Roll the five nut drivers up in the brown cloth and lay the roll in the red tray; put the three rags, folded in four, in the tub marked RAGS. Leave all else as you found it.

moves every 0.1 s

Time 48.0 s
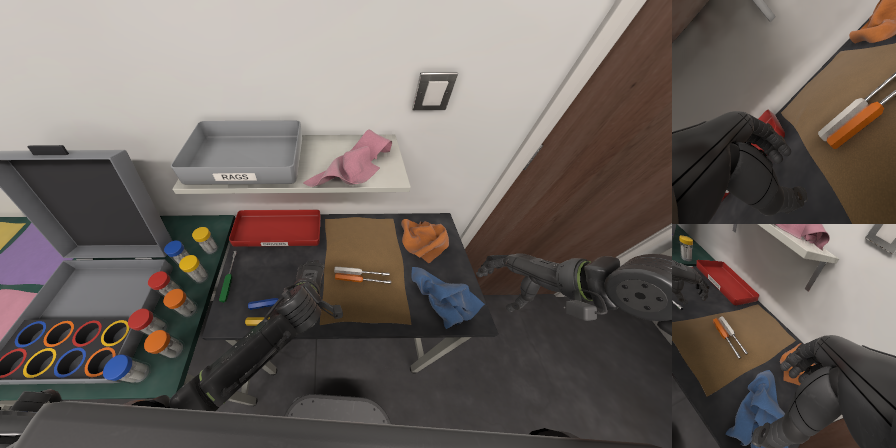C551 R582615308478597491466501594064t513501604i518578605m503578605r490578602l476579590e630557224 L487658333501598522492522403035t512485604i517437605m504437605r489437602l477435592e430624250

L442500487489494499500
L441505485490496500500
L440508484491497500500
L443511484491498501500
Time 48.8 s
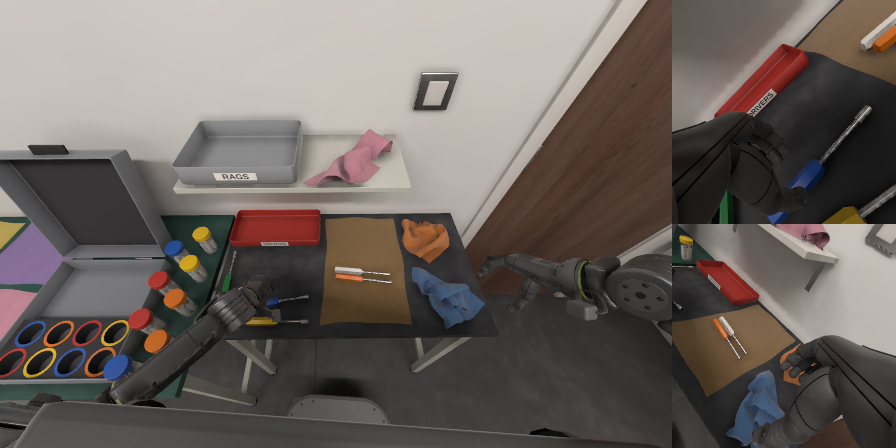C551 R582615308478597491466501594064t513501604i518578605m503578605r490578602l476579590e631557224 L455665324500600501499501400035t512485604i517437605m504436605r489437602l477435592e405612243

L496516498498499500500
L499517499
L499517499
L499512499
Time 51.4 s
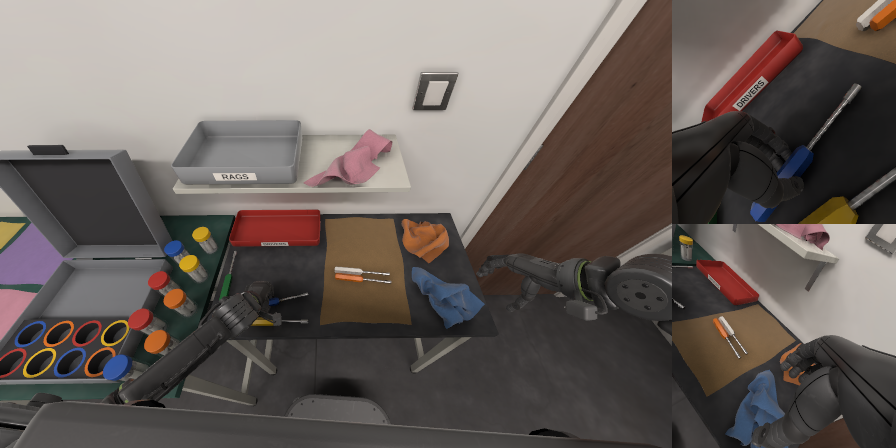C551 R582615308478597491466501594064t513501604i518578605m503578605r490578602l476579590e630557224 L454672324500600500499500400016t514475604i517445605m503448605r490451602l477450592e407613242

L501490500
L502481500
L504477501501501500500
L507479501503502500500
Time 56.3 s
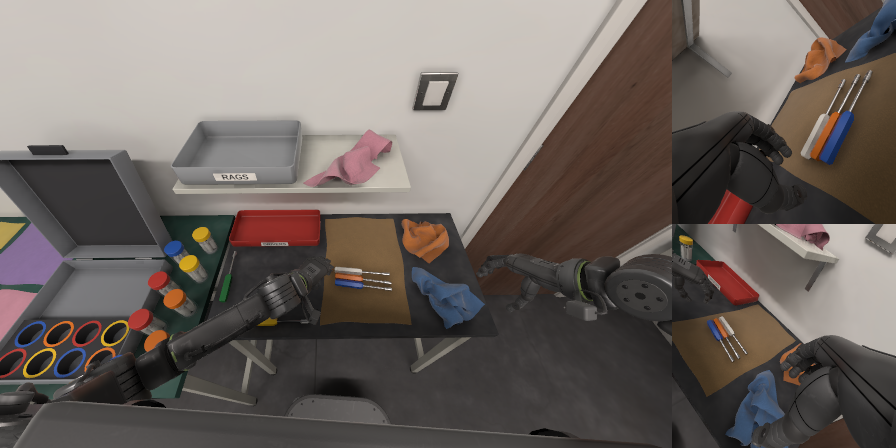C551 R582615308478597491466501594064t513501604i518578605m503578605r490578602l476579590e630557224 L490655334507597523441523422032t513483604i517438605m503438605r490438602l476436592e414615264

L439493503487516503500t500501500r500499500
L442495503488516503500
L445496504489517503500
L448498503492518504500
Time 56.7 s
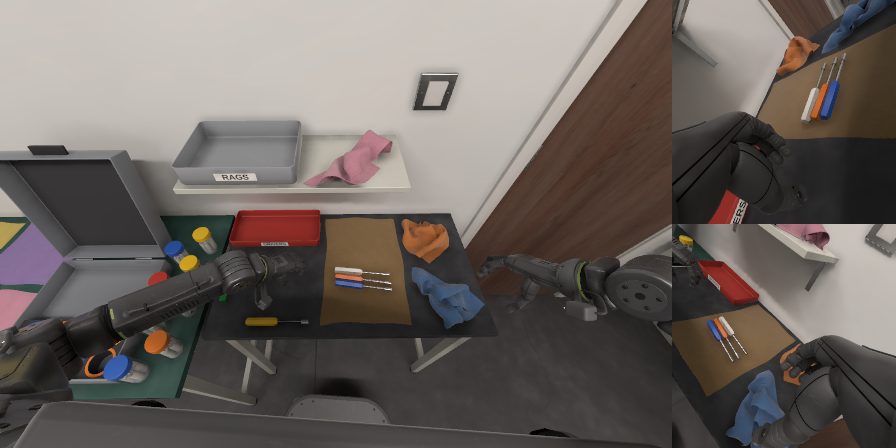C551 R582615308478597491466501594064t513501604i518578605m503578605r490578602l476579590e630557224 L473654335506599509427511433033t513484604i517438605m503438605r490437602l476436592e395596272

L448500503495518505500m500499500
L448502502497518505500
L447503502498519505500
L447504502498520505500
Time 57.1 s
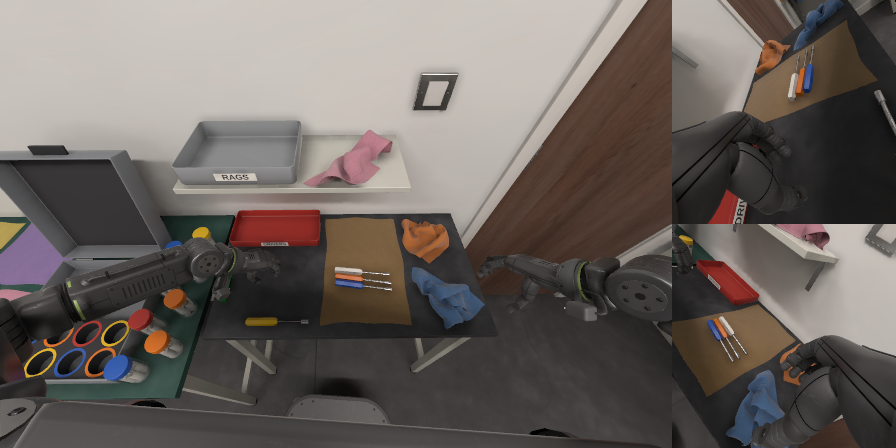C551 R582615308478597491466501594064t513501604i518578605m503578605r490578602l476579590e630557224 L452655335501600503411502454033t513484604i517438605m503437605r490437602l476436592e387582274

L447506502498520505500i500499500l500499500
L449507502498520505500
L452508501499520505500
L456509500499520505500
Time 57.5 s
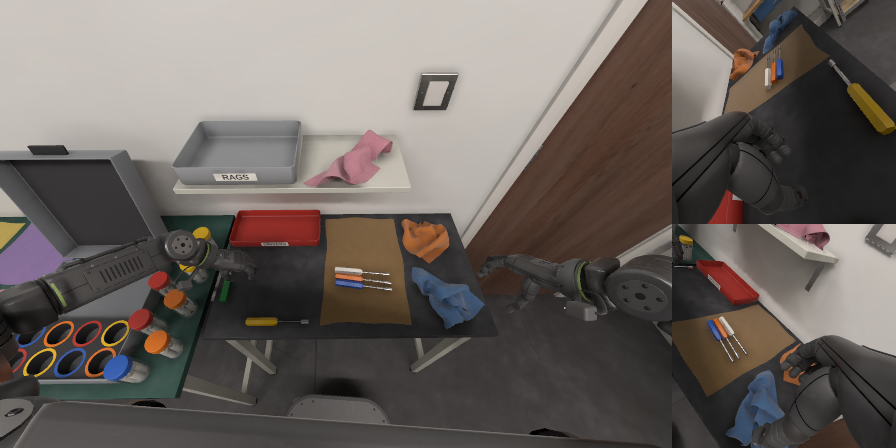C551 R582615308478597491466501594064t513501604i518578605m503578605r490578602l476579590e631557224 L434658336495600502403496477034t513484604i517437605m503437605r490437602l476435592e385579273

L461510500499520505500t500501500
L467511500498520505500
L473511500498519505500
L482511500499518506500
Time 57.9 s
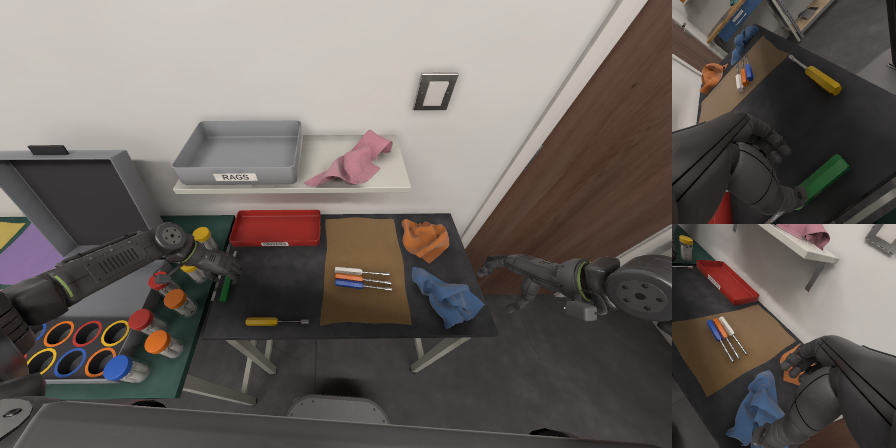C551 R582615308478597491466501594064t513501604i518578605m503578605r490578602l476579590e631557224 L422662336490599501401490501034t513484604i517437605m503437605r490437602l476435592e387581275

L489512500499515505500
L495514499499510504500
L498515499
L500517499
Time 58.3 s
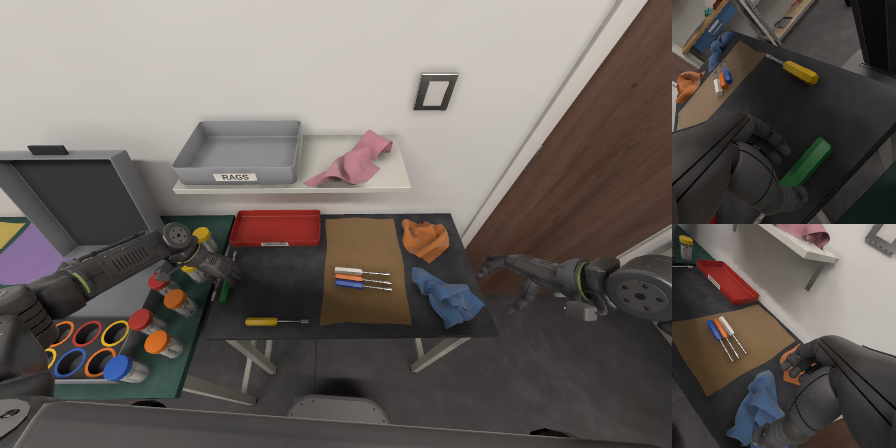C551 R582615308478597491466501594064t513501604i518578605m503578605r490578602l476579590e630557224 L420667336486599502402486513034t513484604i517437605m503437605r490437602l476435592e390584279

L500518499
L500513499
hold
hold
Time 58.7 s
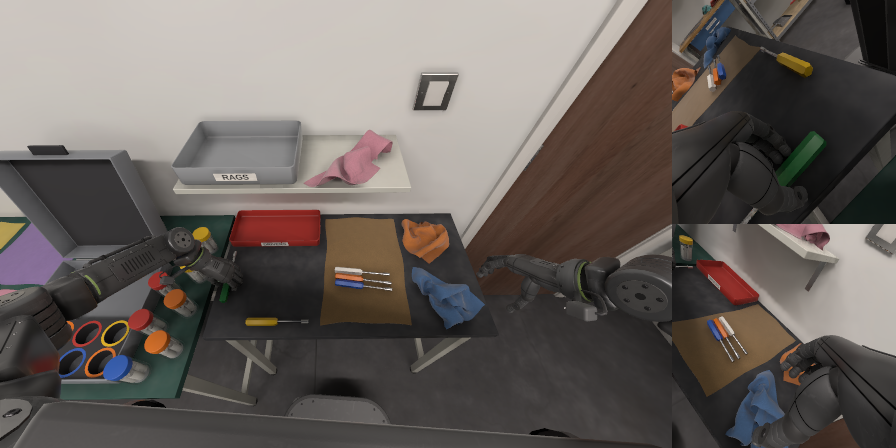C551 R582615308478597491466501594064t513501604i518578605m503578605r490578602l476579590e630557224 L420672336486599502402486513034t513484604i517437605m503437605r490437602l476435592e393587280

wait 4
L501499499
hold
hold
hold
Lt500497500i500502500m500503500r500502500l500502500
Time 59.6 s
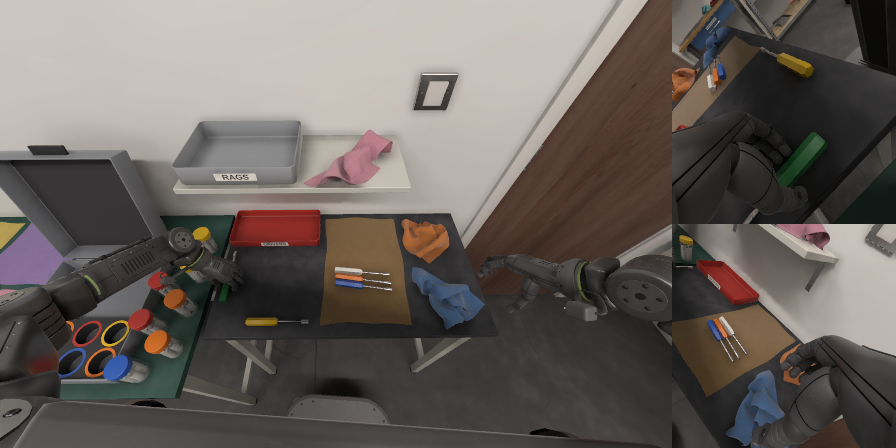C551 R582615308478597491466501594064t513501604i518578605m503578605r490578602l476579590e630557224 L420671336486599502402486513034t513484604i517437605m503437605r490437602l476435592e393587280

Lt500495500i500504500m500505500r500504500l500504500
Lm500505500
Lt500496500i500504500m500505500r500504500l501505500
Lt500496500i500504500m500505500r500504500l501505500
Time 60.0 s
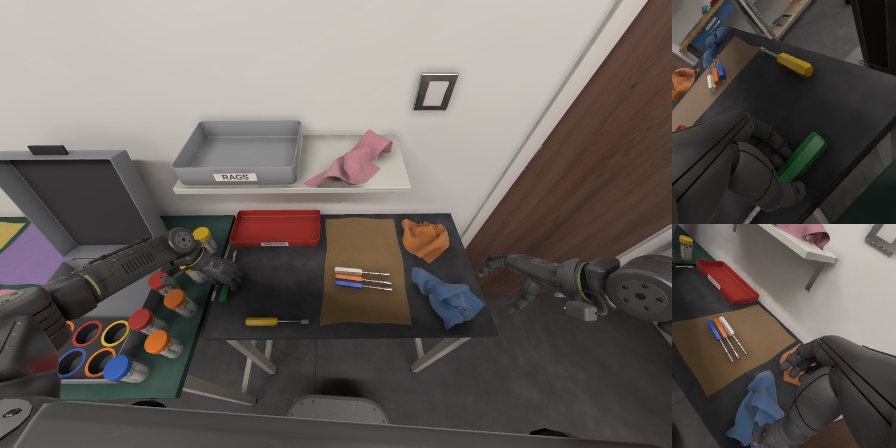C551 R582615308478597491466501594064t513501604i518578605m503578605r490578602l476579590e630557224 L420671336486599502402486513024t513479604i517442605m503443605r490442602l477440592e393587280

Li500504500m500505500r500504500l500505500
Lt500496500i500504500m500506500r500504500l500505500
Lt500496500i500504500m500506500r500504500l500505500
Lt500501500i500504500m500501499r500504500l500506500
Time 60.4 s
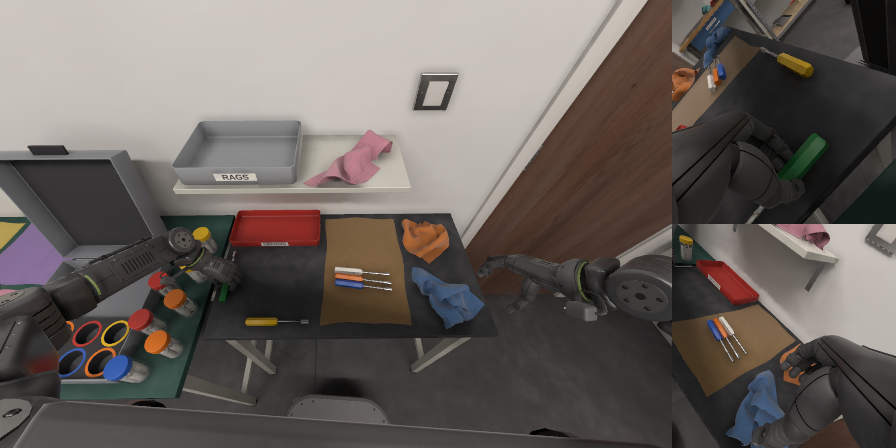C551 R582615308478597491466501594064t513501604i518578605m503578605r490578602l476579590e630557224 L420671336486599502402486513018t513477605i517445605m503448606r490447602l477447592e393587280

Lt500494498i500502499m500502498r500505500
Lt501486496i500504498m500503498
Lt502480494i500506498m500504499
Lt502483495i500508498
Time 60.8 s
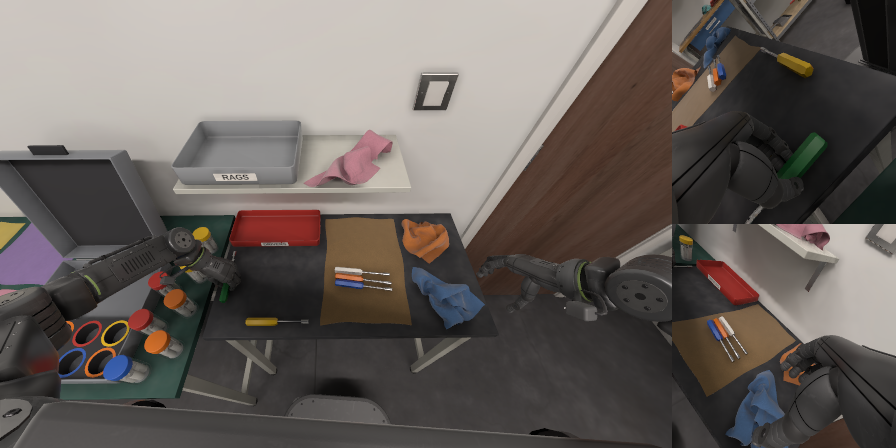C551 R582615308478597491466501594064t513501604i518578605m503578605r490578602l476579590e631557224 L420671336486599502402486513016t513475604i518445605m503447606r490450602l477450592e393587280

Lt501484495i500509498m501506498r500502499
Lm501507497r500503499
hold
hold
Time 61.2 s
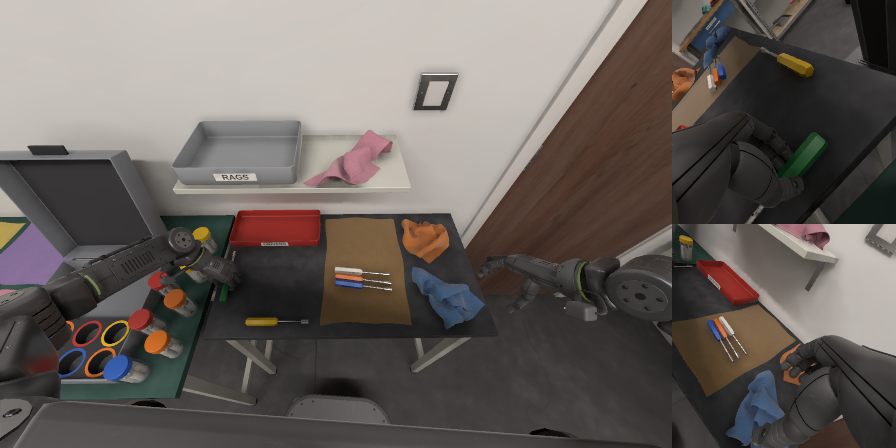C551 R582615308478597491466501594064t513501604i518578605m503578605r490578602l476579590e630557224 L420671336486599502402486513015t513475604i518446605m504448605r489451602l477450592e392587280

L501490499
L502480498
L504475498
L507477497500499499500
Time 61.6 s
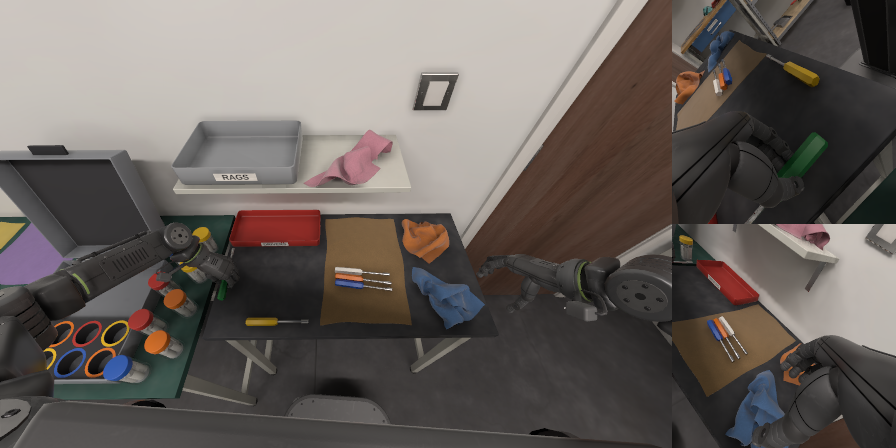C551 R582615308478597491466501594064t513501604i518578605m503578605r490578602l476579590e631557224 L421665336486599502402486513015t514475604i518446605m504448605r489451602l477450592e390584278

L513481498501493499500
L518485498501486498500
L526488498501482498500
L534489498501480498500e495494497
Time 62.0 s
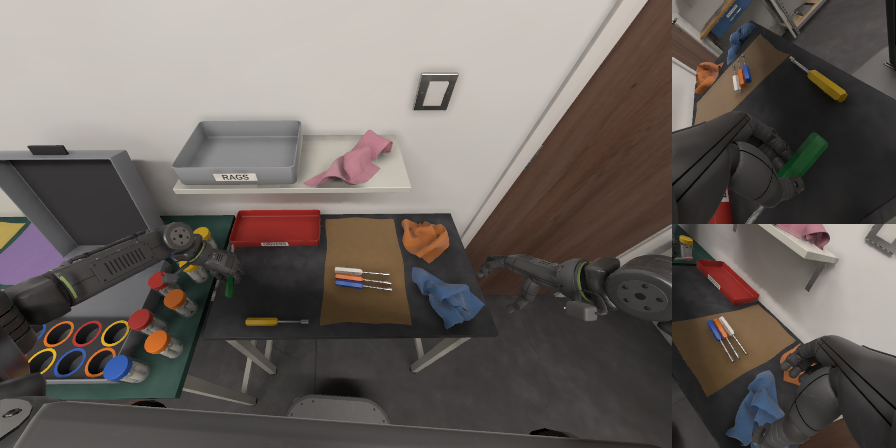C551 R582615308478597491466501594064t513501604i518578605m503578605r490578602l476579590e631557224 L429660336487599501401487496015t514475604i518446605m504448605r489451602l477450592e387581276

L543490498502480498500
L549490498502480498500
L554491498502481498500
L557491499502480498500
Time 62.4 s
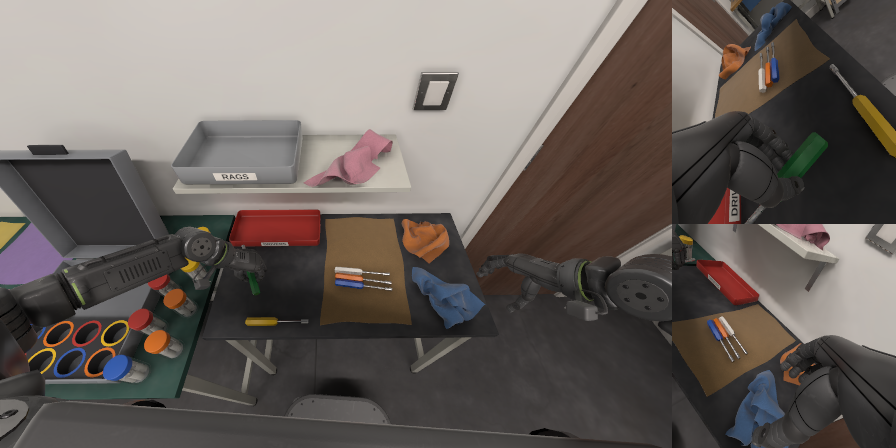C551 R582615308478597491466501594064t513501604i518578605m503578605r490578602l476579590e630557224 L446657335488599500405489472015t514475604i518446605m504448605r489451602l477450592e387581277

L559492499502480498500
L561494498502480497500
L559495498502480497500
L557496499502480498500
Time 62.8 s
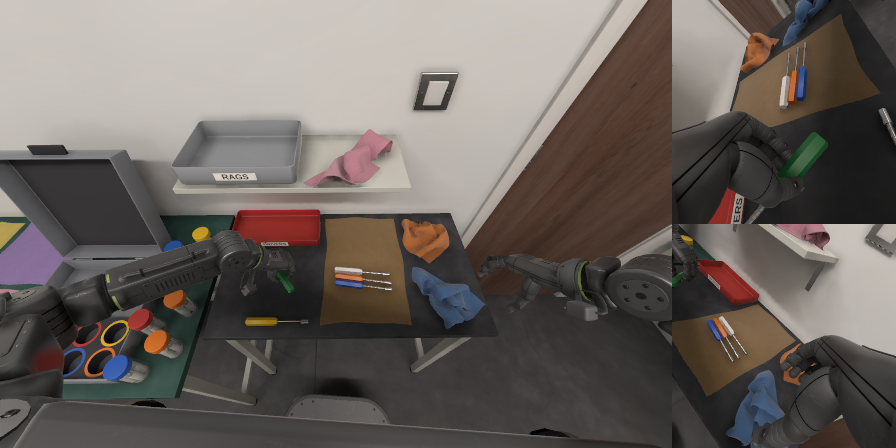C551 R582615308478597491466501594064t513501604i518578605m503578605r490578602l476579590e630557224 L465655335490600499413491452015t514475604i518446605m504448605r489451602l477450592e394588281

L555498501502481498500t499484495i499509497m500506498
L554499502502482498500
L556500503502482498500
L559501505502483499500
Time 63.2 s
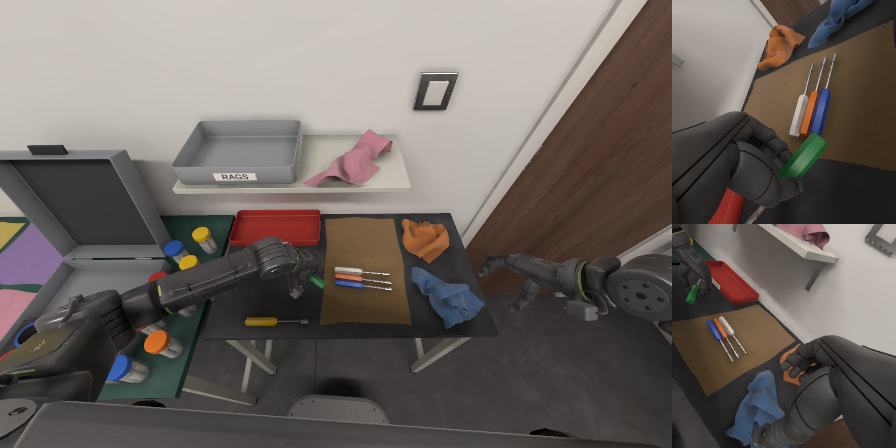C551 R582615308478597491466501594064t513501604i518578605m503578605r490578602l476579590e630557224 L488655336493600499428494431015t513475604i517446605m503448606r489451602l477450592e407599284

L562503507501483499500
L563504509501483499500e563525513
L563505510502483499500e565520511
L561505510502483499500e566515508
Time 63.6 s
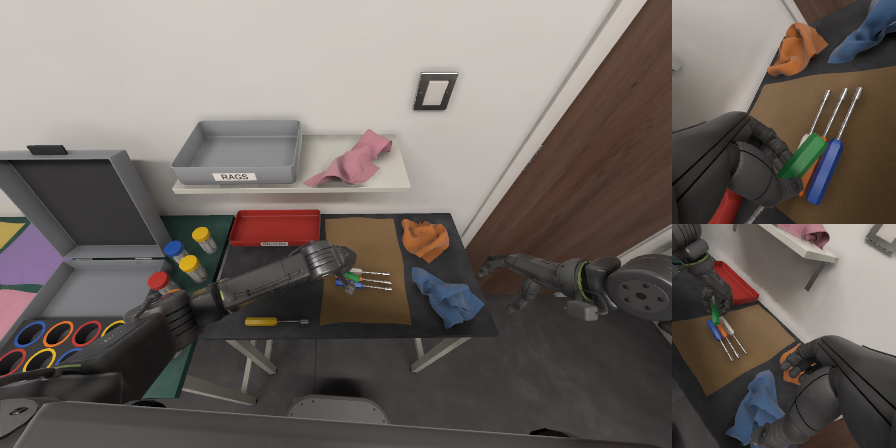C551 R582615308478597491466501594064t513501604i518578605m503578605r490578602l476579590e630557224 L508656340494600499442496419015t513475604i517446605m503448606r489451602l477450592e428609289

L556506509502483499500e564511504
L550506509502484499500
L541507507502484499500
L532508505502484499500
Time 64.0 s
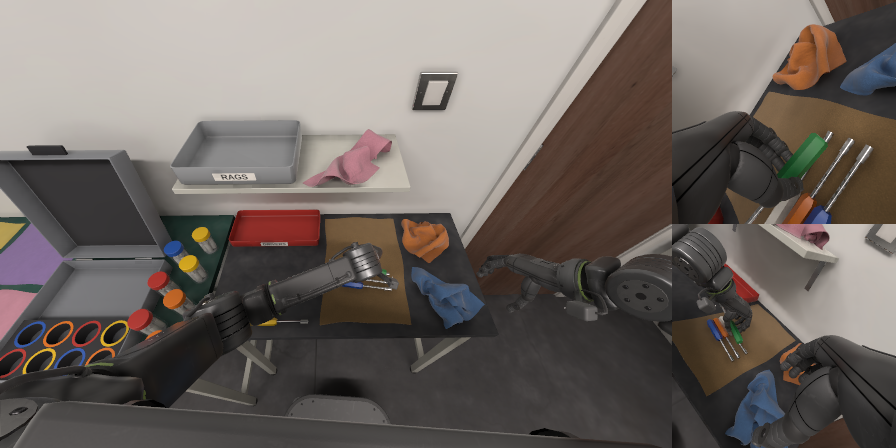C551 R582615308478597491466501594064t513501604i518578605m503578605r490578602l476579590e630557224 L528659344496600500462498408015t513475604i517446605m503448606r489451602l477450592e450612290

L521509502501486499500
L512510500501490499500
L506512499
L503513499
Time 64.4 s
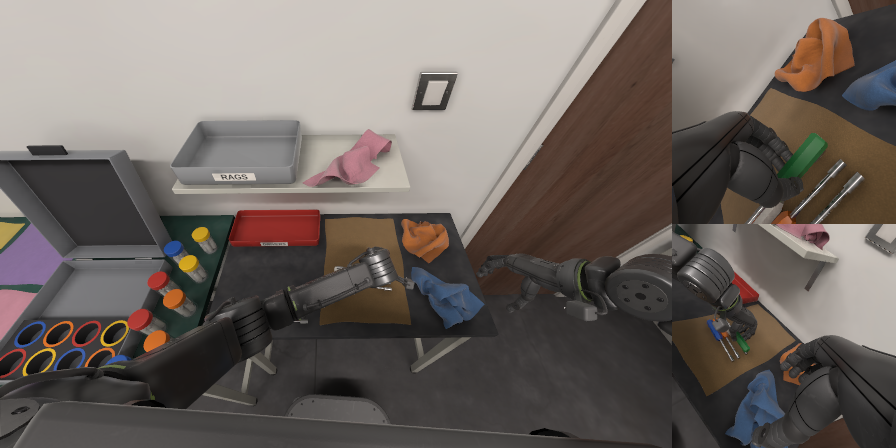C551 R582615308478597491466501594064t513501604i518578605m503578605r490578602l476579590e630557224 L533663344497600500472500404015t513475604i517446605m503448606r489451602l477450592e459612288

L501515499e505497503
L501515499e503494507
L500511500e502495506
Le501497503
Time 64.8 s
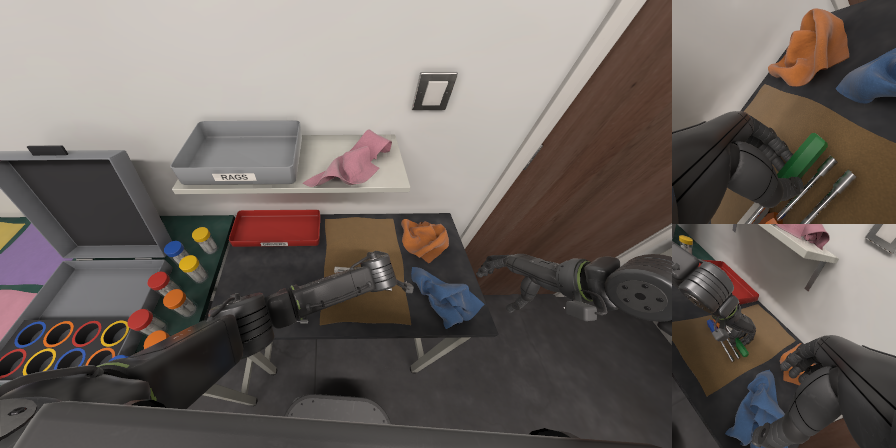C551 R582615308478597491466501594064t513501604i518578605m503578605r490578602l476579590e630557224 L534668344497600501472500404015t513475604i517446605m503448606r489451602l477450592e461611289

hold
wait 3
L498499499
hold
L498499499
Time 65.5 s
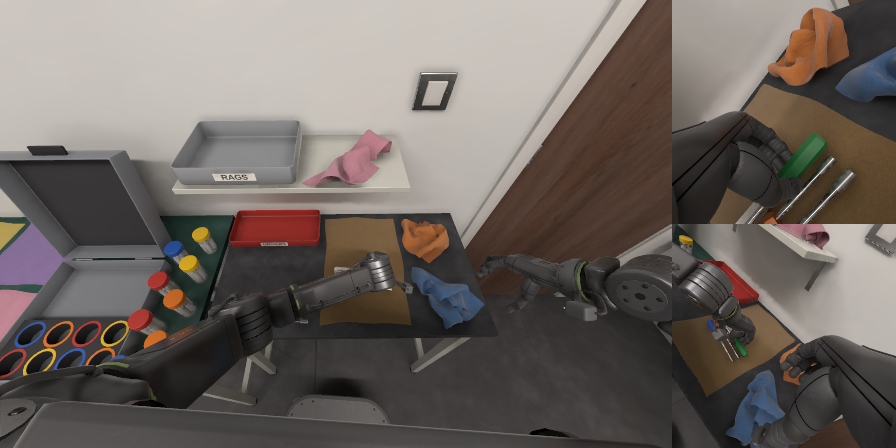C551 R582615308478597491466501594064t513501604i518578605m503578605r490578602l476579590e630557224 L534668344497600501472500404015t513475604i517446605m503448606r489451602l477450592e460611290

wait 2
Lt499488496i500507498m500504498
Lt500496499i500502499m500501499r500501500
Lt500501500i500499500m500499500r500499500l500499500
Lt500501500m500499500r500498500l500498500
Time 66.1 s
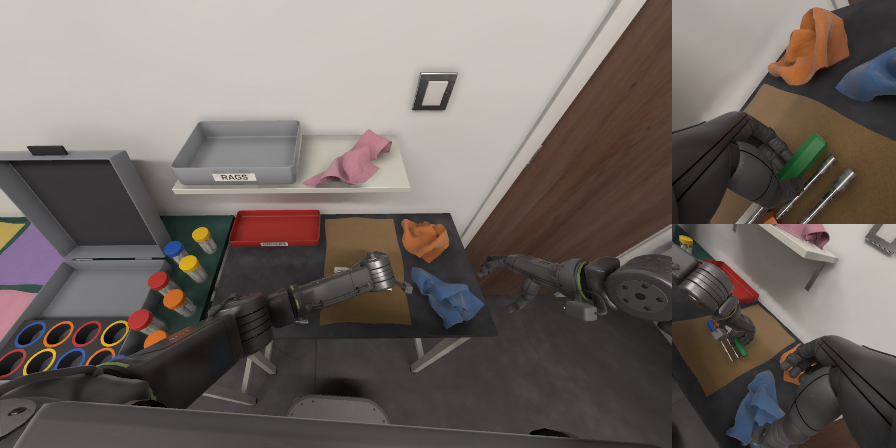C551 R582615308478597491466501594064t513501604i518578605m503578605r490578602l476579590e630557224 L534668344497600501472500404017t513477604i517445605m503447605r489451602l477450592e460611290

Lt500501500i500498500m500498500r500497500l500497500
Lt500502500i500497500m500497500r500497500l500497500
Lt500505500i500494500m500492500r500491500l500493500
Lt500507500i500494500m500491500r500490500l500491500
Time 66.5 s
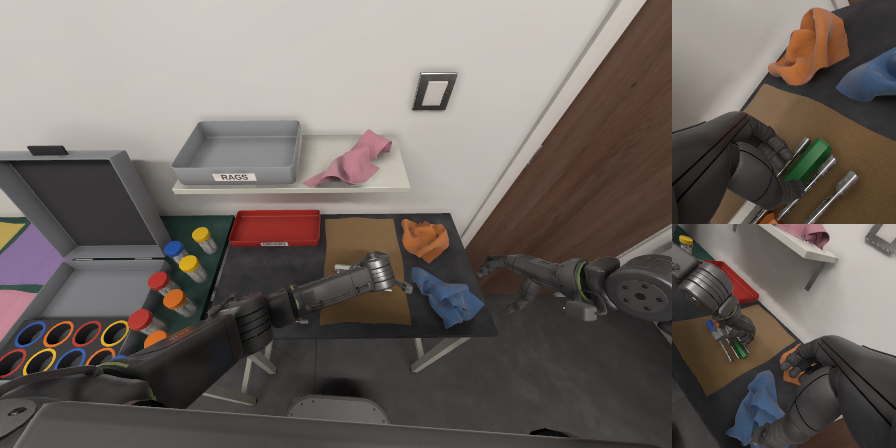C551 R582615308478597491466501594064t513501604i518578605m503578605r490578602l476579590e630557224 L534668344497600501472500404023t513479604i517442605m503443606r489446602l477446592e460611290

Lt500505500m500494500r500491500l500491500
Ll500493500
hold
hold
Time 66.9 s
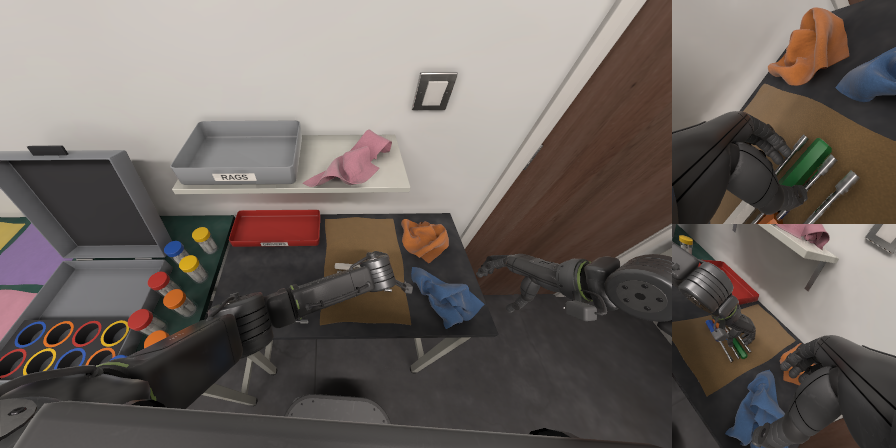C551 R582615308478597491466501594064t513501604i518578605m503578605r490578602l476579590e630557224 L534668344497600501472500404033t513484604i517438605m503438606r489437602l477436592e460611290

hold
hold
L498488498
L498477498
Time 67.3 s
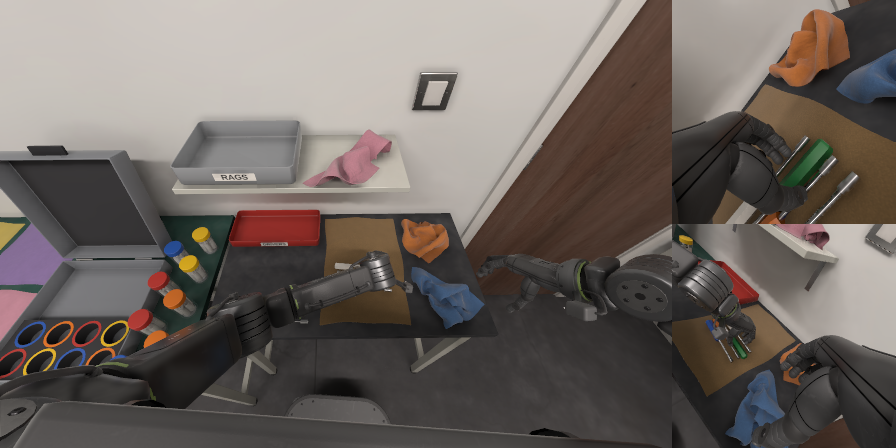C551 R582615308478597491466501594064t513501604i518578605m503578605r490578602l476579590e630557224 L534666344497600501472500404033t513484604i517438605m503438606r489437602l477436592e460611290

L497474497500501500500
L496478497500504500500
L493484495500510500500
L490489494500515500500
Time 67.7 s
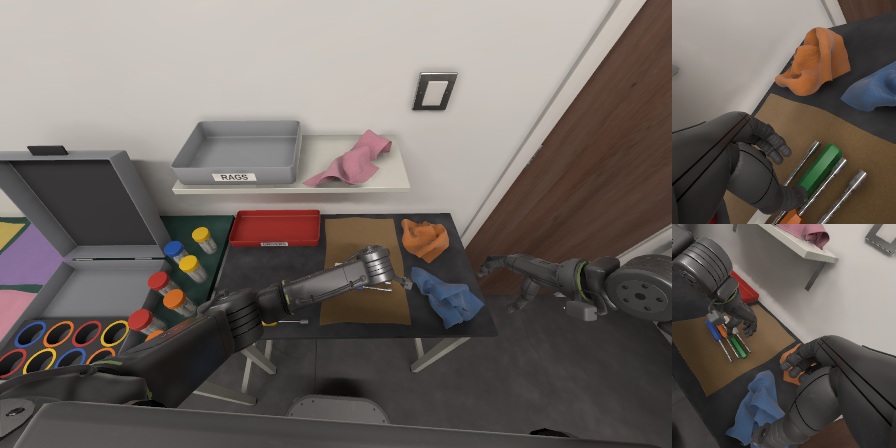C551 R582615308478597491466501594064t513501604i518578605m503578605r490578602l476579590e630557224 L532658343497600501465500406034t513484604i517438605m503438606r489437602l477436592e456611291

L487492493500519500500
L484493492499521500500
L481494490499521499500e466492508
L478494489499521499500
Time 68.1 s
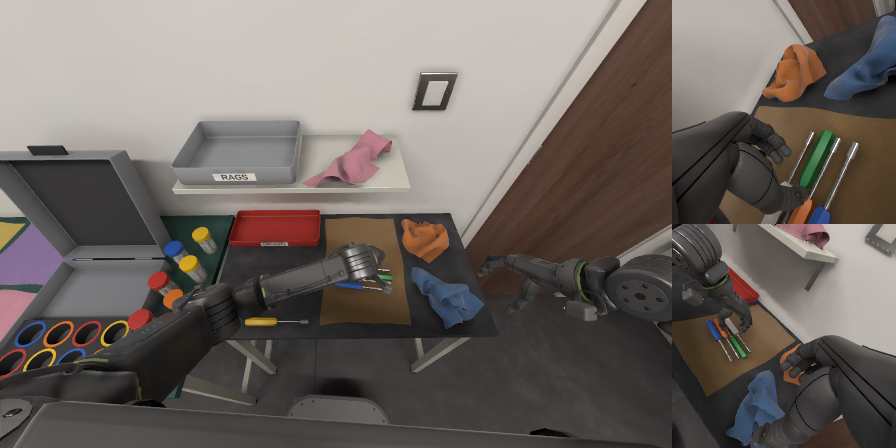C551 R582615308478597491466501594064t513501604i518578605m503578605r490578602l476579590e630557224 L527656340498600502443500418034t513484604i517438605m503438606r489437602l477436592e445609293

L475495488499521499500
L473495487499521500500
L471495487499521500500
L469496487499521499500
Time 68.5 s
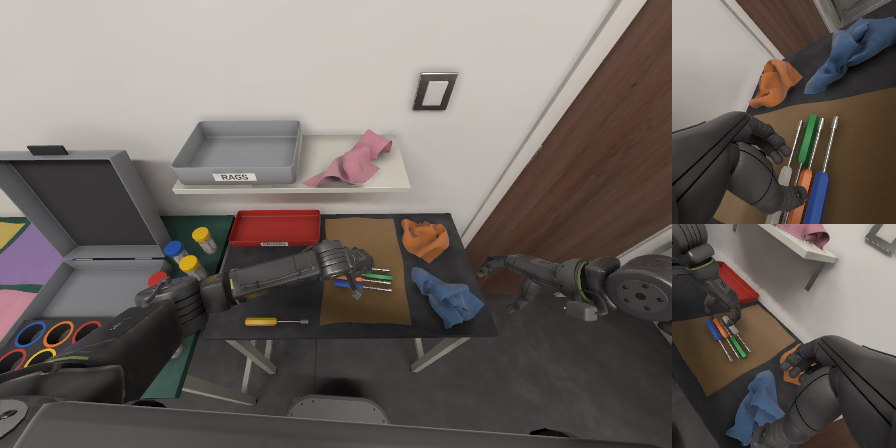C551 R582615308478597491466501594064t513501604i518578605m503578605r490578602l476579590e630557224 L519654337498600502426500433034t513484604i517438605m503438606r489437602l477436592e431605294

L468497486499521499500
L467497486499521500500
L466497485499521500500
L466497485499522500500
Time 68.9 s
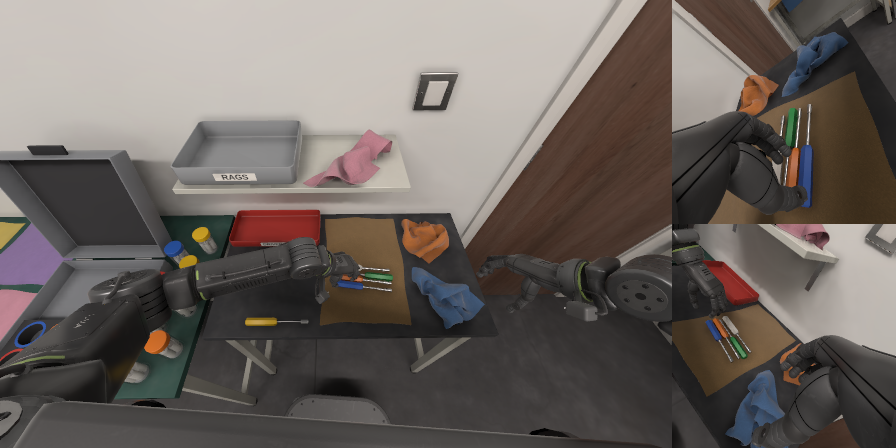C551 R582615308478597491466501594064t513501604i518578605m503578605r490578602l476579590e630557224 L506653331499600502409500458034t513484604i517438605m503438606r489437602l477436592e418599294

L466497486499522500500
L467498486499521500500
L468498487498521500500
L469498488498521499500
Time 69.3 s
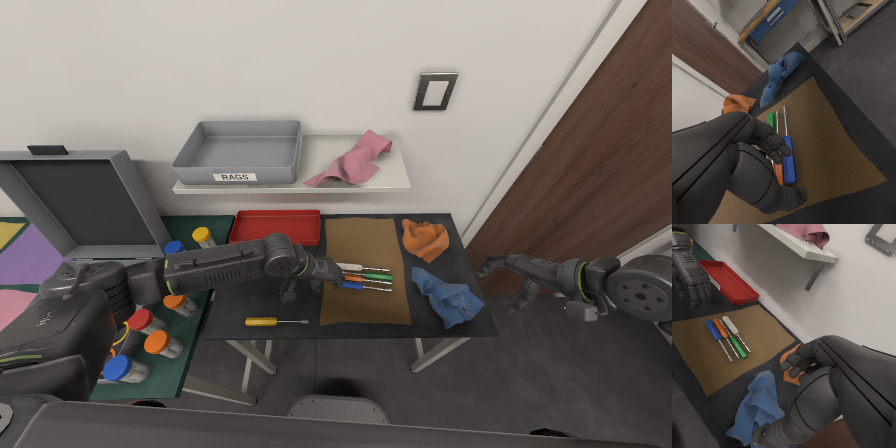C551 R582615308478597491466501594064t513501604i518578605m503578605r490578602l476579590e630557224 L495653326499600501401499483034t513484604i517438605m503438606r489437602l477436592e408591293

L471499488499521499500
L473499489499521500500
L475500490499521500500
L478499491499521500500
